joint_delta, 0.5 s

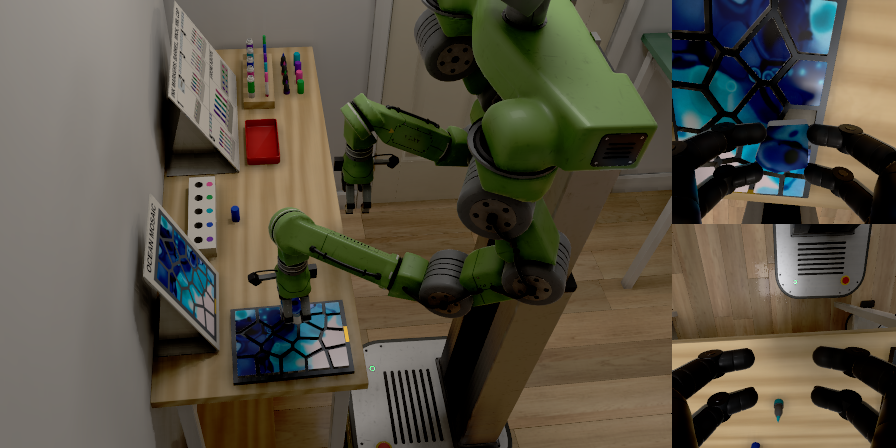R joints -3 -49 35 132 107 163 20, 234 -190 135, 0 0 -100, 1 100 0, 43, tips 18 -30 131, 18 30 131, -18 30 131, -18 -30 131. L joints -25 -34 70 64 137 124 -102, 391 55 67, 0 0 -100, 11 -99 0, 30, tips 19 24 130, 18 -21 130, -18 -24 130, -18 25 131. Torso joints 771. Base. Camera 430 900 1302, -9 -65 -75, -99 9 4

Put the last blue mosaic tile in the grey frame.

R501500500500501500500500i500500500m500500500r500499500 L470510501488506499467485t500498499i500505498m500507498r500491496 B500500500
